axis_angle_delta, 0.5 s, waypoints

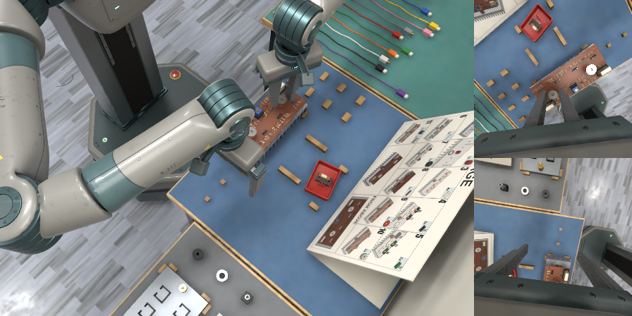R 551 -175 118, 0 0 -100, -100 -1 0, 128. L 522 51 95, 0 0 -100, -45 -90 0, 31. Base. Camera 767 -409 920, -25 31 -92, 76 65 0

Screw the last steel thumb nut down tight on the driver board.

right position: 0.0 0.0 0.0; gripper: 12.8
left position: 0.0 1.0 3.2; rotation: 0.00 -0.02 1.00 19.2
base: 0.0 0.0 0.0
